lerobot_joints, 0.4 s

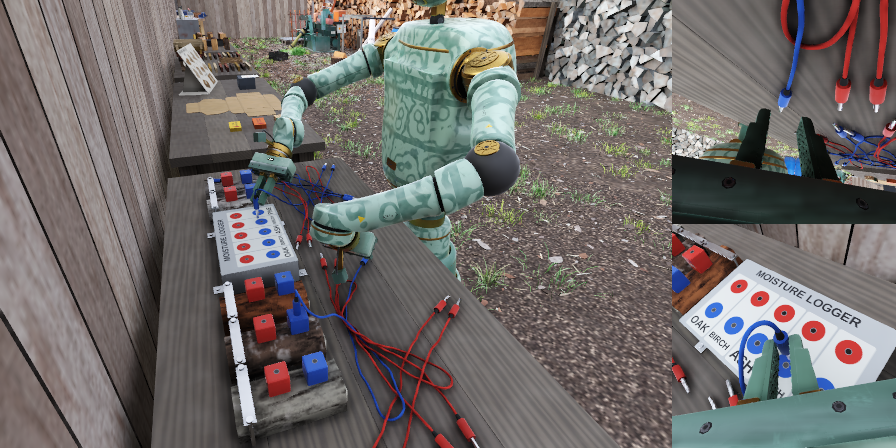R joints 73 16 -90 87 47 -45 54, 565 79 122, 55 57 -61, 73 -68 2, 12. L joints 67 57 -85 81 150 -105 95, 375 298 59, -48 -48 -73, 71 -70 -1, 28. Torso joints 382. Base. Camera 675 979 578, -29 -81 -51, -94 33 0
{"right_j1.pos": 72.6, "right_j2.pos": 16.4, "right_j3.pos": -89.7, "right_j4.pos": 86.9, "right_j5.pos": 46.8, "right_j6.pos": -44.5, "right_j7.pos": 53.8, "right_grip.pos": 11, "left_j1.pos": 66.7, "left_j2.pos": 57.4, "left_j3.pos": -85.4, "left_j4.pos": 81.5, "left_j5.pos": 150.3, "left_j6.pos": -104.5, "left_j7.pos": 95.4, "left_grip.pos": 26, "t1.pos": 381.7, "forward.pos": 0.0, "left.pos": 0.0, "turn_left.pos": 0.0}

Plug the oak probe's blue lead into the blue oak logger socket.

{"right_j1.pos": 71.8, "right_j2.pos": 16.4, "right_j3.pos": -89.6, "right_j4.pos": 87.3, "right_j5.pos": 45.9, "right_j6.pos": -44.9, "right_j7.pos": 54.4, "right_grip.pos": 0, "left_j1.pos": 66.7, "left_j2.pos": 57.4, "left_j3.pos": -85.4, "left_j4.pos": 81.5, "left_j5.pos": 150.3, "left_j6.pos": -104.5, "left_j7.pos": 95.3, "left_grip.pos": 26, "t1.pos": 381.7, "forward.pos": 0.0, "left.pos": 0.1, "turn_left.pos": 0.0}
